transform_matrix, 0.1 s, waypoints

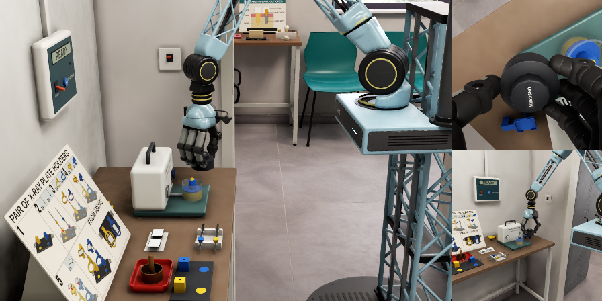R 607 8 120, 0 1 -100, 61 79 0, 62, tips 0 -40 175, 30 33 177, 0 45 179, -30 33 177. Base. Camera 618 1759 787, -4 -94 -35, -100 5 -1
matrix: -0.795 0.607 -0.002 0.607 0.607 0.795 0.005 0.008 0.004 0.003 -1.000 0.120; gripper: 0.062; thumb: 0.000 -0.040 0.175; index: 0.030 0.033 0.177; middle: 0.000 0.045 0.179; ring: -0.030 0.033 0.177
base: 0.000 0.000 0.000

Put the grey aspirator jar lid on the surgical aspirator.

matrix: -0.994 0.105 -0.008 0.631 0.104 0.994 0.015 0.060 0.009 0.014 -1.000 0.150; gripper: 0.047; thumb: 0.000 -0.015 0.168; index: 0.030 0.023 0.175; middle: 0.000 0.020 0.173; ring: -0.030 0.024 0.175
